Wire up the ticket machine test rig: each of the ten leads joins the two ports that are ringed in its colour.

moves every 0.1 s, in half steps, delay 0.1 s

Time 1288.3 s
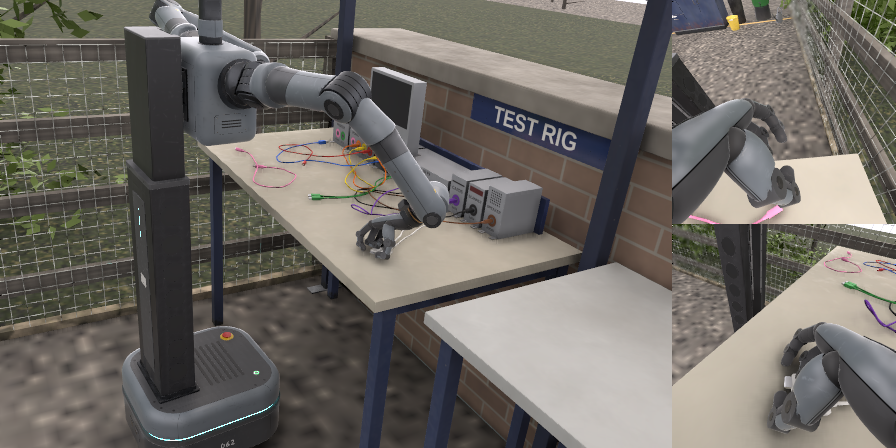C525 R538684601467589468439506579020t517521608i526571609m506544575r487540567e514580586 L410647799478588541571485569018t517478608i526430609m506456575r487460567e365566787

R505500507
R509500511
R512498515
R516500520
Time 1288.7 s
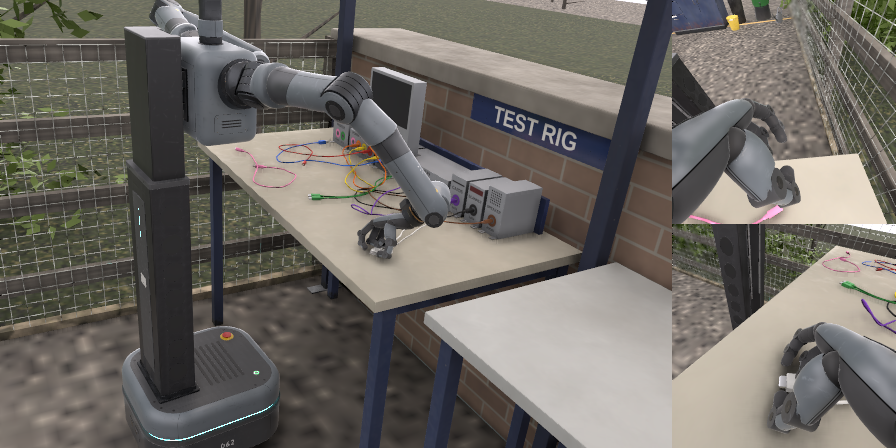C525 R539684603467589468440506579020t517521608i526571609m506544575r487540567e515581587 L410647799478588542571485569018t517478608i526430609m506456575r487460567e365566787

R518500520
R516500520
R514500518
R511502511
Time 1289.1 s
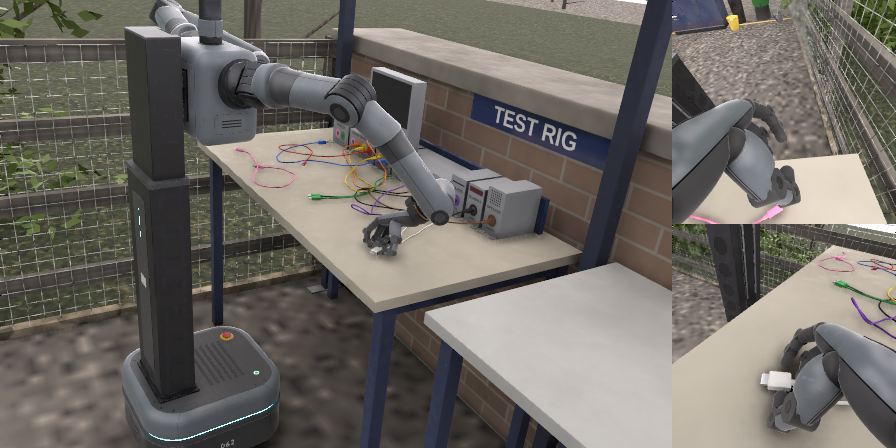C525 R543684608467589468440506579020t517521608i526571609m506544575r487540567e517583590 L410647799478588541571485569018t517478608i526430609m506456575r487460567e365566787

R505502507
hold
hold
R500500500
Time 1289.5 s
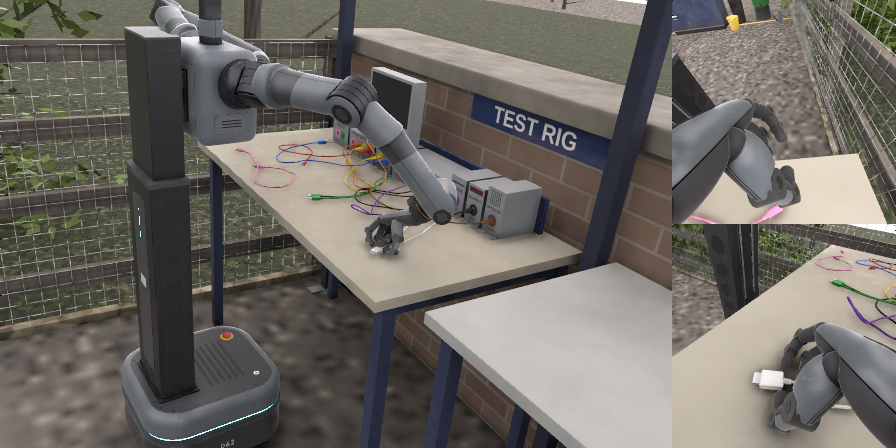C525 R544684609467589468440506579020t517521608i526571609m506544575r487540567e518583590 L410647799478588541571485569018t517478608i526430609m506456575r487460567e365566787

hold
Rt500503500i500497500
R500502500t500505500i500495500
Ri500495500
R500504500t500503500i500495500
R500506500t500502500i500495500
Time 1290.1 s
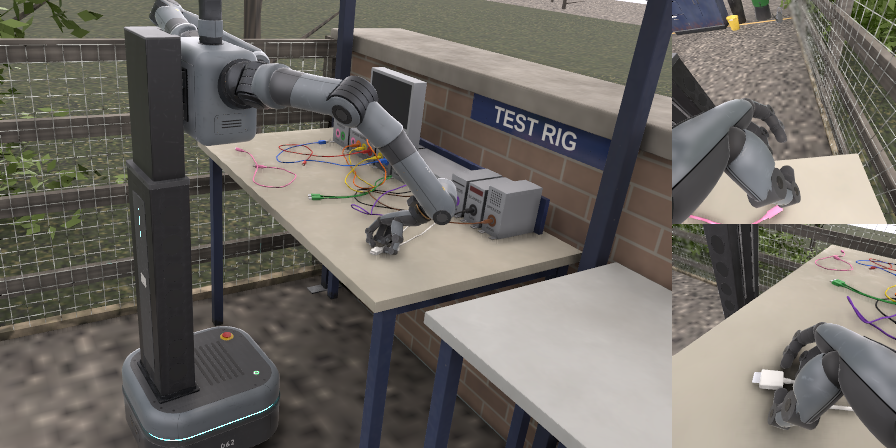C525 R544685609467589468440506579013t518525608i526566609m506544575r487540567e518583590 L410647799478588541571485569018t517478608i526430609m506456575r487460567e365566787

Rt500502500i500495500
R502506500t499503500i499495500
Rt499504500i499495500
Rt500503499i500496498m500500499
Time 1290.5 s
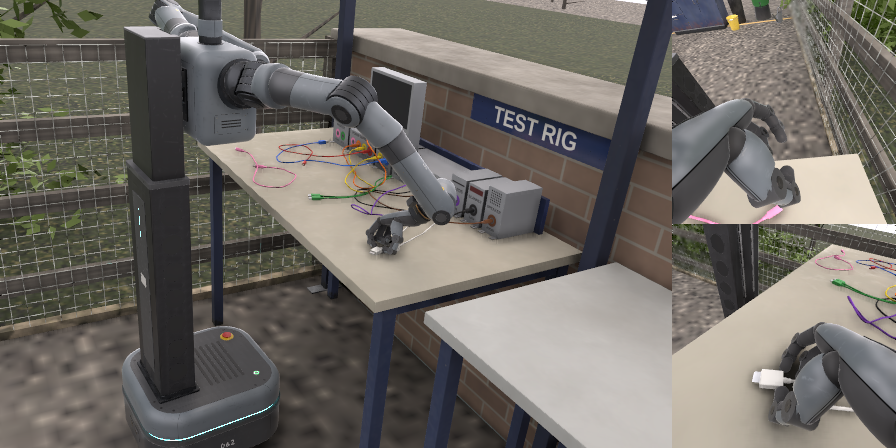C525 R544685609467589468440506579009t518527608i525561609m506544575r487540566e518583590 L410647799478588541571485569018t517478608i526430609m506456575r487460567e365566787

Rt500510496i499490494m500500497r500500498
R500504498t501517493i499485491r500500497
R500496498t502518492i499484490m500500497
R500486500m500500497r500500497
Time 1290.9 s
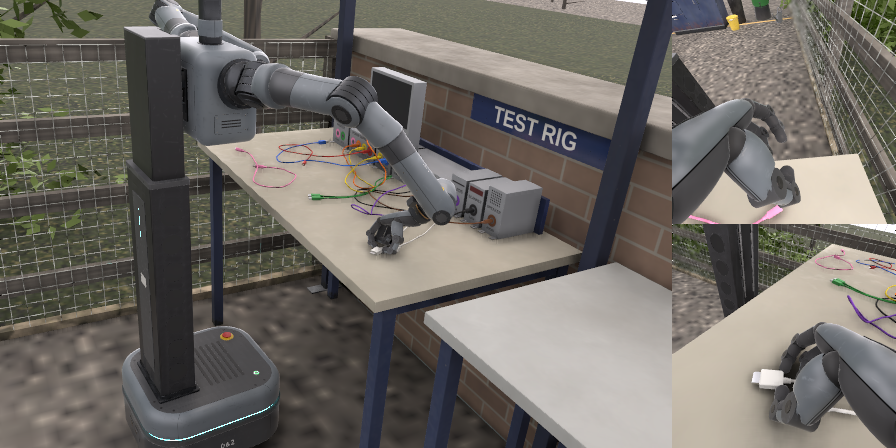C525 R544685609467589468440506579007t518528608i525560609m506544572r487540564e518583590 L410647799478588541571485569018t517478608i526430609m506456575r487460567e365566787

R500478500t502516493i499485491m500500497r500500497
R500474500t502511495i499489494m500500497
R498474500t502508497i500491496m500500497r500500497
R500478500m500500497
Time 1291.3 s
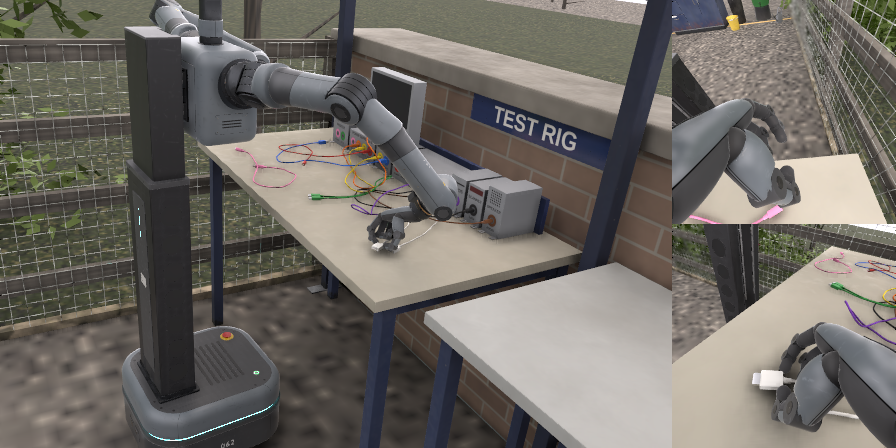C525 R544681609467589468439506579007t516528608i525560609m506544569r487540561e517581589 L410647799478588541571485569018t517478608i526430609m506456575r487460567e365566787

R500484500m500500497r500501497
R500490500m500500497
R500494500
Rm500501498r500501499
